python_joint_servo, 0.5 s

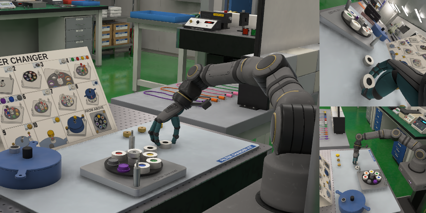R joints 57 72 54 54 -15 67 -86, 554 -201 31, 0 0 -100, 51 86 0, 38, tips 13 14 104, 20 64 105, 6 65 105. Torso joints 501. Base. Camera -357 995 537, 60 -76 -26, -78 -63 4
arm.servo_j([0.993, 1.258, 0.944, 0.943, -0.258, 1.175, -1.510])
arm.gripper.move(0.038)
arm.move_thumb(0.013, 0.014, 0.104)
arm.move_index(0.020, 0.064, 0.105)
arm.move_middle(0.006, 0.065, 0.105)
torso.move(0.501)
base.move(0.000, 0.000, 0.000)

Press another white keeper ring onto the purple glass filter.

arm.servo_j([0.992, 1.261, 0.943, 0.945, -0.259, 1.170, -1.511])
arm.gripper.move(0.019)
arm.move_thumb(0.013, 0.020, 0.104)
arm.move_index(0.020, 0.059, 0.105)
arm.move_middle(0.006, 0.059, 0.105)
